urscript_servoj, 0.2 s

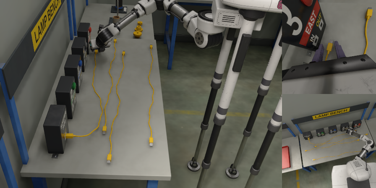R joints 51 102 -115 98 53 -77 -65, 842 -191 30, 40 -59 -70, -83 -56 -1, 36. Torso joints 649. Base. Camera 406 1341 899, 8 -80 -60, -99 -14 6
servoj([0.8852, 1.7827, -2.0091, 1.7135, 0.9325, -1.3508, -1.1348])
rq_move(172)
set_torso([0.649])
set_base([0.000, 0.000, 0.0000])

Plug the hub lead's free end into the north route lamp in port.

servoj([0.8734, 1.7601, -2.0225, 1.6983, 0.9120, -1.3467, -1.1236])
